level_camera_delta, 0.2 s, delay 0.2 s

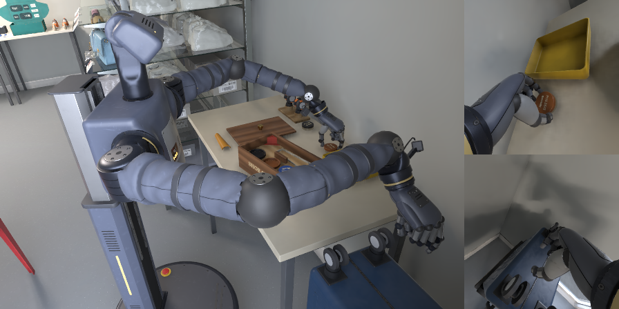R 369 580 524, 0 100 0, 56 0 -83, 30, tips 15 16 124, 15 78 126, 6 44 74, -10 40 66, -22 39 60. L 348 703 1137, 0 100 1, -86 0 51, 33, tips 15 -13 124, 15 -78 126, 6 -43 74, -10 -40 66, -21 -39 60. Base. Camera 727, -3 53 84, 100 6 0

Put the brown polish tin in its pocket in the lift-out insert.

R500500500500500500501t500500500m500500500r500500500l500500500 L500495500500500500483t501481497i502518497m500500496r500500496l501500497 B500500500
